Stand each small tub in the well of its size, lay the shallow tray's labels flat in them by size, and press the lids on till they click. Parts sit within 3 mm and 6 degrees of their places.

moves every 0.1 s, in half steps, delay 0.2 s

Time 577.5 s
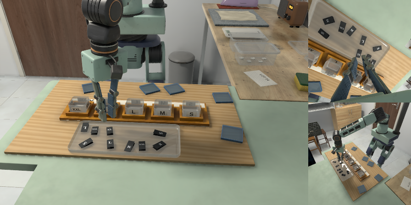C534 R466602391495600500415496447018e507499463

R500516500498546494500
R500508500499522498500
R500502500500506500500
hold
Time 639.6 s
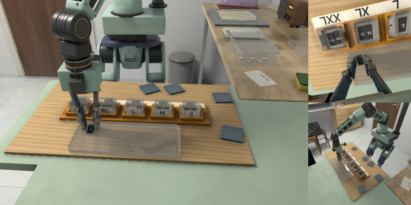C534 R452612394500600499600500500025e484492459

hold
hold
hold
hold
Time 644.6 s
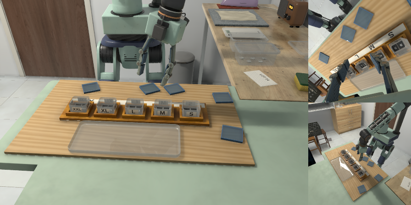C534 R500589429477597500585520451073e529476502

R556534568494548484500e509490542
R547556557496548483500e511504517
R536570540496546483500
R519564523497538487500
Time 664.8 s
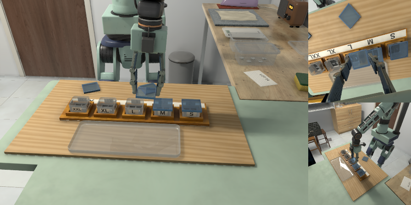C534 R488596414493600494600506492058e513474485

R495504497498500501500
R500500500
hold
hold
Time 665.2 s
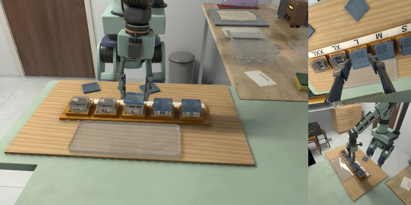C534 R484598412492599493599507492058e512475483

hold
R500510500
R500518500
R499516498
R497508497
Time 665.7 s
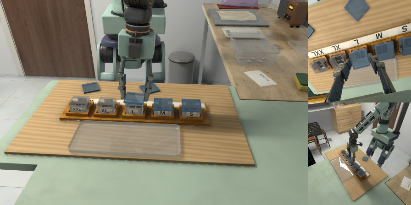C534 R484599412492599493599507492058e512476483

R496504495505500493500
R496506495511500485500
R497506497510500487500
R500504500505500493500
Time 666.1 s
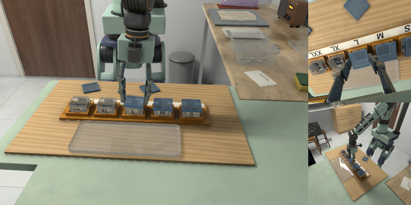C534 R484601412494600494599506492058e511477481

R501502502
hold
hold
hold
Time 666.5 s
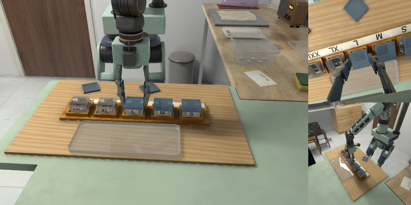C534 R484602412500600499600500492058e507478477

R500510500
R500518500
R500522500
R500524500
hold
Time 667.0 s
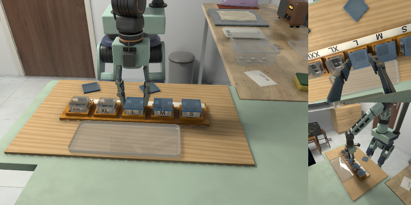C534 R484603412500600499600500492058e507478477

R501520502
R500512500500498500500
R500502500
R500500500
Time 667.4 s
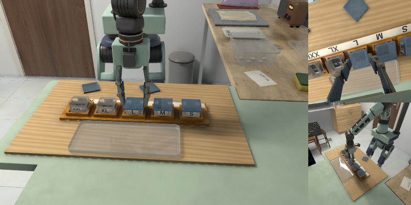C534 R484603412500600499600500492058e507478477

R500502500500498500500
hold
hold
R500502500500500500512
hold
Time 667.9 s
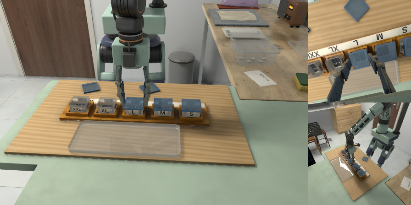C534 R484603412500600499600500493058e507478477

hold
hold
R500488500
R500470500
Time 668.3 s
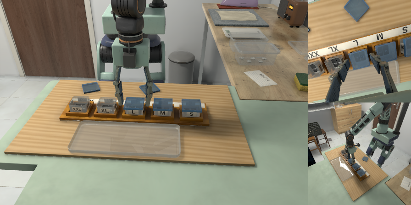C534 R484603412500600499600500493070e507478477

R506466516500494500500
R515480547500484500500
R522494575500476500500e505460550
R527500589500470500500e503458554
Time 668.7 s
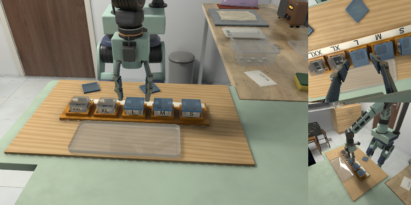C534 R484598414500600499600500497070e506472482

R529504595503468500500e498458554
R528508594503468500500e492460550
R528518591501468502500e493470542
R527532589500468500500e496480529
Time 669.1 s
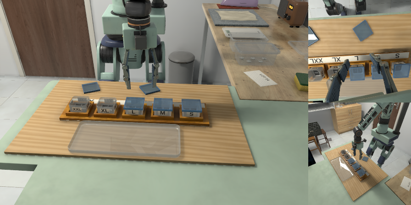C534 R489597431500600499599500516070e506465491

R521540570502472499500e496494508
R512540540503480500500
R503528513503490500500
R501514504
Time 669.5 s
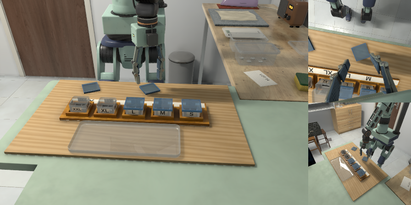C534 R494604450500600499592500539070e504461498

R500502500500498500500
hold
hold
R500516500500500500503
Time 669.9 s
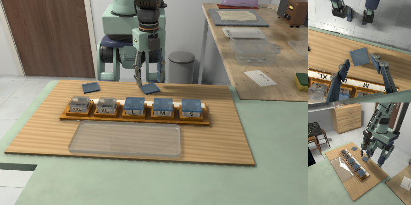C534 R495607451500600500590500543070e505462496

R500530500
R498530501
R500518500
hold
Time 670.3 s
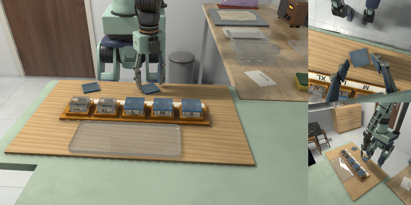C534 R495612451499600500590501544073e505465492

R500502500
hold
hold
R500500500500500500474
hold
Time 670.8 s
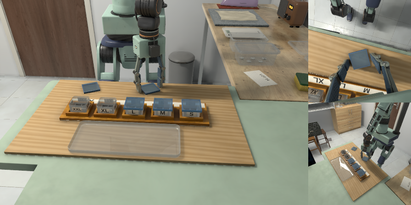C534 R495613451500600499590501544073e505465491

hold
hold
hold
hold
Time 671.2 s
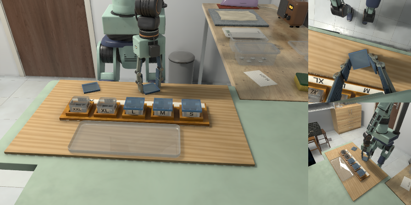C534 R495613451500600500590501544058e505465491

R500496500
R500486500
R499472498
R491452489502508499500
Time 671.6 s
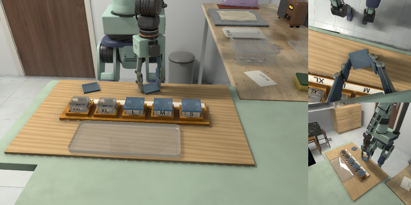C534 R495612451500600499590501544058e505465491

R478438477503518497500
R462444456505524496500
R445460436505526496500
R434476425505528496500e486522455
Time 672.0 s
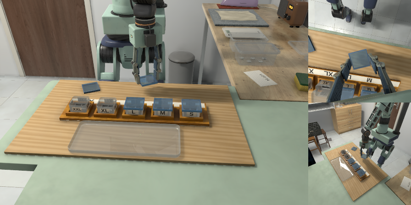C534 R492602448501600501593499536058e503460497

R431488425505528496500
R432494424503528497500
R432498424503526497500
R432502424503526497500
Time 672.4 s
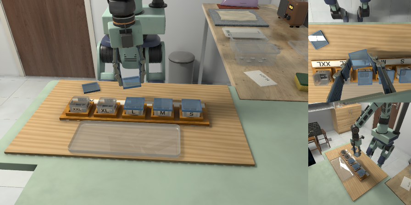C534 R476597430505600505599495513058e498466485

R434504425503526497500
R450508442502520499500
R468510464500514500500
R485506484
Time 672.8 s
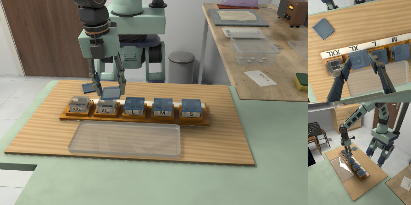C534 R464597416508599507600493496058e493474474

hold
hold
R503500500
Re507504499
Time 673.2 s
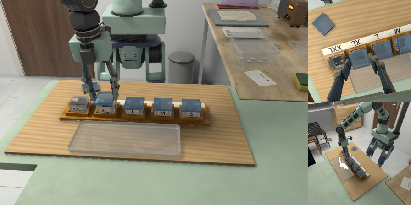C534 R461598412508599506599493492058e491478470

hold
R500506500
R500514500
R501516502502498499500
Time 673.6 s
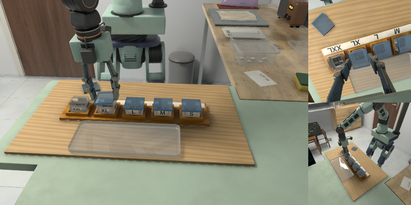C534 R461598412508600506599493492058e492478470

R504510505
R504506505497500505500
R505506503490500513500
R504506502489500515500
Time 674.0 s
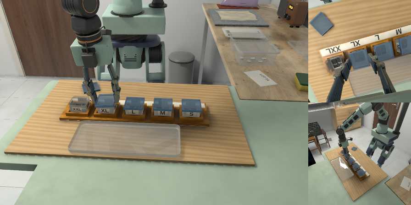C534 R461601413507600506600494493058e492479470

R500504500494500508500
R499504498497500503500
hold
hold
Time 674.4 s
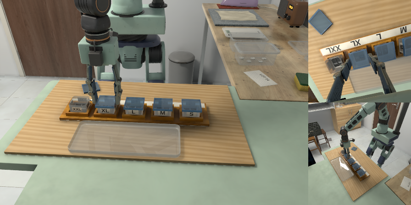C534 R462602413500600500600500493058e496478472

hold
hold
R500510500
R500518500
R500522500
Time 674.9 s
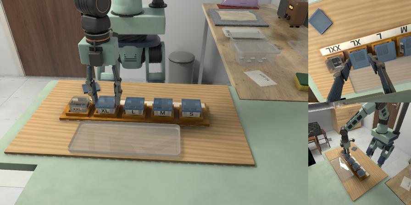C534 R462602413500600500600500493058e496477472

R500524500
hold
R500520500
R500512500
R500502500
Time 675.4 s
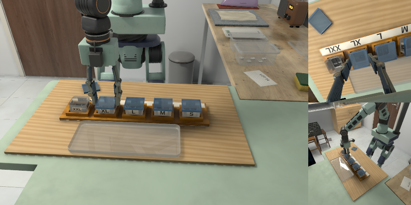C534 R462603413500600500600500493058e496478472

hold
R500502500
hold
hold
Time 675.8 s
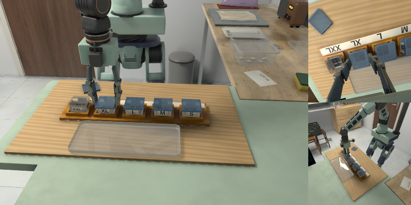C534 R462603413500600500600500493058e496478472

R500502500500498500512
hold
R500502500500500500500
hold
R500488500
